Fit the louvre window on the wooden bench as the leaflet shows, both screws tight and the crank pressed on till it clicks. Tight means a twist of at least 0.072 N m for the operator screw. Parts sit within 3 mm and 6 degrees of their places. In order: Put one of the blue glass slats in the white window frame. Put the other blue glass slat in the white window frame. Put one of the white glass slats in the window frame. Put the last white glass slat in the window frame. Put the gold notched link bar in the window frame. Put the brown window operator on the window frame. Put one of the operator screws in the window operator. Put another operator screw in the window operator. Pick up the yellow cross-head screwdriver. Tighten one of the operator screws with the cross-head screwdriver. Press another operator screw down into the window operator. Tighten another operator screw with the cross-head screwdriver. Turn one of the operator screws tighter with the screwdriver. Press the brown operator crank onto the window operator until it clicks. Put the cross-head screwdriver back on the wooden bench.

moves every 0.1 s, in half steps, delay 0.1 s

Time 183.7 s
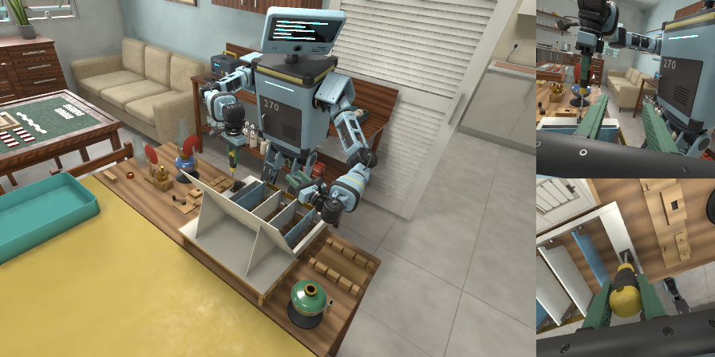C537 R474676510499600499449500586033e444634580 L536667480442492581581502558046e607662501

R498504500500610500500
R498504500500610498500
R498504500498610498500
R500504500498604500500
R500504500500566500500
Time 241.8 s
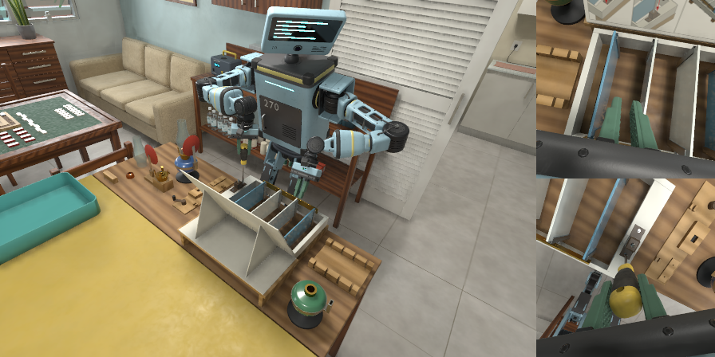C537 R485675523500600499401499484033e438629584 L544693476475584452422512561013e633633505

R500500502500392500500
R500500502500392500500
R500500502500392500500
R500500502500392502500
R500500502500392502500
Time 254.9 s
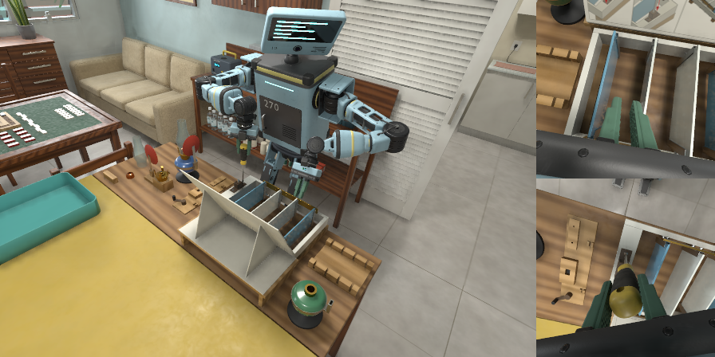C537 R484675524500600499599500486032e437628584 L544693476475584452422512561013e633634505

R500508500500508500500
R500506500500544500500
R502506500500586500500
R502504500500606500500
R502504500500610500500
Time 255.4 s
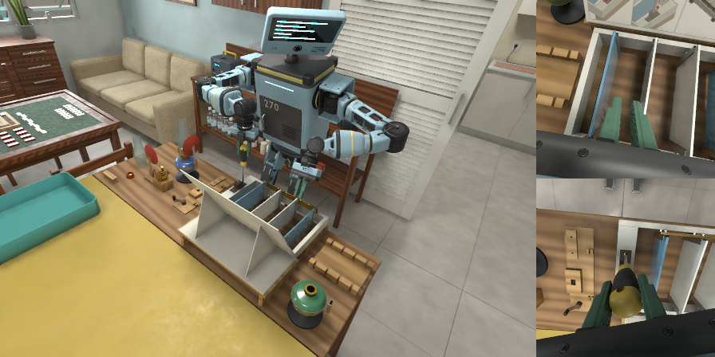C537 R484677524500600499590500456032e437629584 L544693476475584452422512561013e633634505

R502504500500612498500
R502504498500612498500
R502504498500610498500
R502504498498610500500
R502504498498610500500
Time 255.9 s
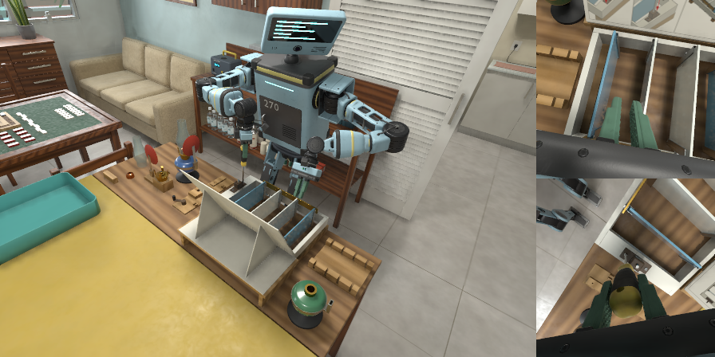C537 R485677524500600499509499400032e437629584 L544693476475584452422512561013e633634505

R500504498498608498500
R499504496498610498500
R499504496498610498500
R499504496498612498500
R499504496498612498500e500514502
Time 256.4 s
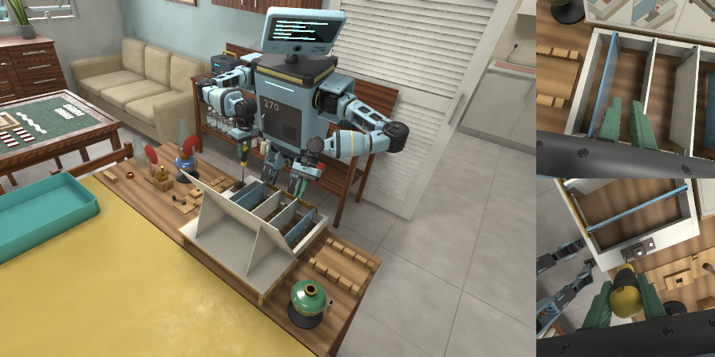C537 R485677523499600499414499449032e438630583 L544693476475584452422512561013e633634505

R498504498498610500500
R498504498498610500500
R498504498498610498500
R498504498498610500500
R498504498498610500500
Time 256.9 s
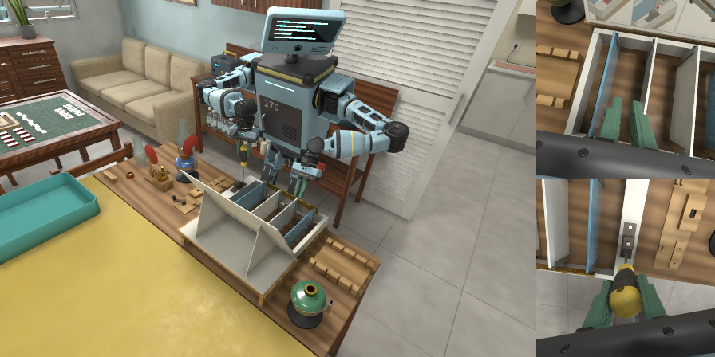C537 R484677523499600500407499538032e438632583 L544693476475584452422512561013e633634505

R498504498498612500500
R498504500498612500500
R498504500498612500500
R498504500498610500500
R498504500498604500500
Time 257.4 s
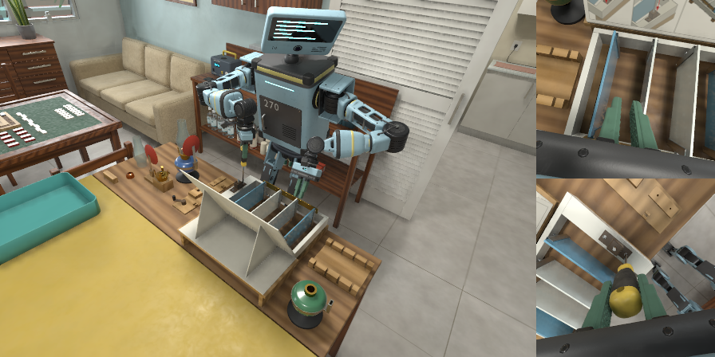C537 R484677523499600500484500599032e438634583 L544693476475584452422512561013e633634505

R498504500498564500500
R498504500498524500500
hold
R498504498500502500500
hold
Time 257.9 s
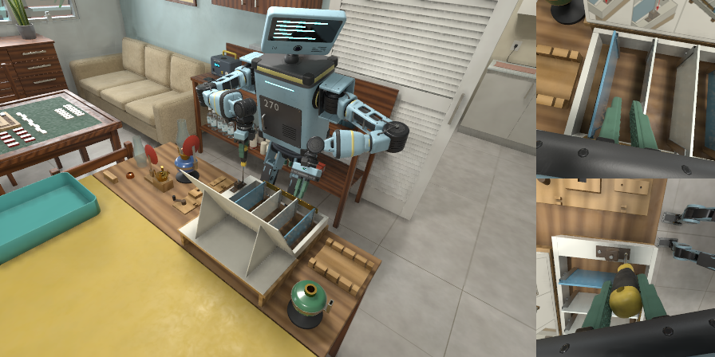C537 R484677524499600500533500595032e438635584 L544693476475584452422512561013e633634505

hold
R500494500
R500488500498494500500
R500488498500456500500
R500494498500414500500
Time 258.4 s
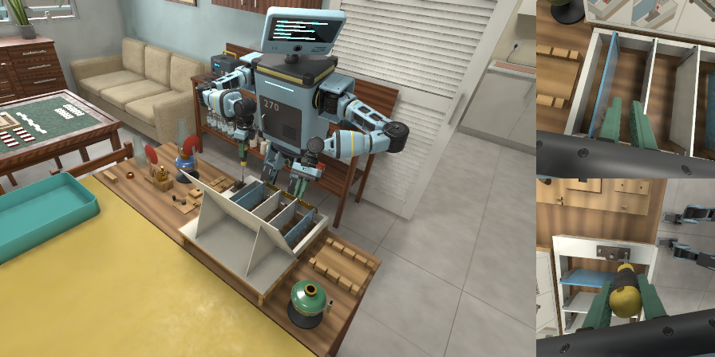C537 R484676524499600499531501595032e438634584 L544693476475584452422512561013e633634505

R500498498500396502500
R500500498500392502500
R502500498500392500500
R502500498500392500500
R502500500500390500500
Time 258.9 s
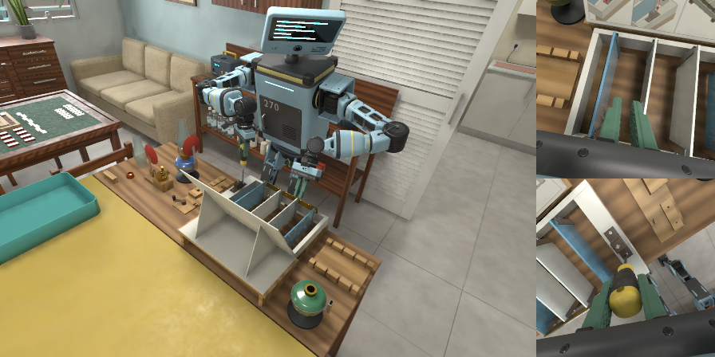C537 R484675523499600499443500582032e438632584 L544693476475584452422512561013e633634505

R504500499502392500500
R502500500502392500500
R502500500500392500500
R502500502500392500500
R502498502500390500500
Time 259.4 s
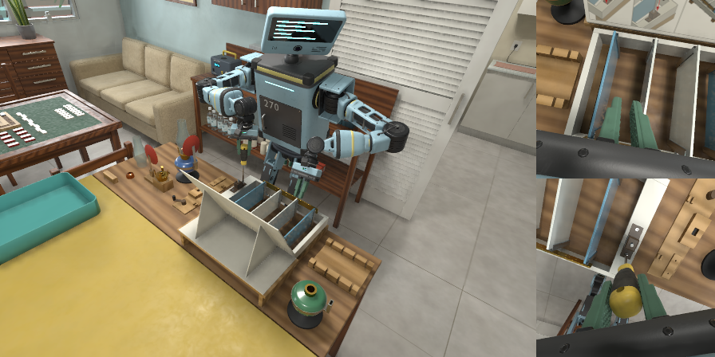C537 R485675523500600499400500494032e438630583 L544693476475584452422512561013e633634505

R502498502500392500500
R500500502500390500500
R500502502500390500500
R500500502500390500500
R500500502500392502500
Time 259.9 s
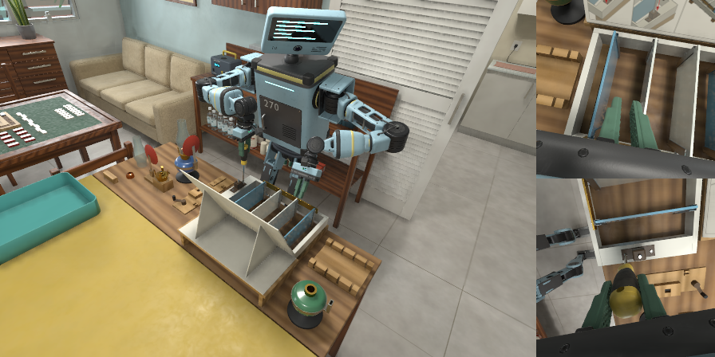C537 R485675523500600499454499411032e437629584 L544693476475584452422512561013e633634505

R498500502500392502500
R498500502502390500500
R498498502502390500500
R498500502500392500500
R498500502500392500500
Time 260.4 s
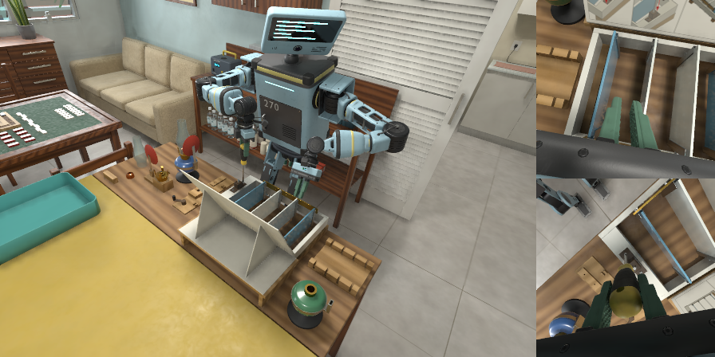C537 R485675524500600499552499414032e437628584 L544693476475584452422512561013e633634505

R498500500500390500500
R498500500500398502500
R498506500500436502500
R500510500
R500512500
